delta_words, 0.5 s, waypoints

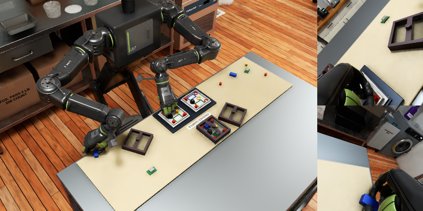R -269 1106 787, 0 100 1, -99 0 -14, 5, tips 18 32 106, 19 60 108, 6 44 64, -10 42 58, -22 41 52. L 24 1079 1004, 0 100 1, -36 0 93, 0, tips 17 -38 107, 20 -52 108, 6 -44 74, -10 -40 66, -21 -39 59. Base. Camera 1122, 0 72 70, 100 0 0

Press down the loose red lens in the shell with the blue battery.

R right 0 close 5t500502498i501494497m500500500r500500500l500500500 L right 1 down 14 open 1t502485491i502513491m500500498r500500497l500499497 B500500500
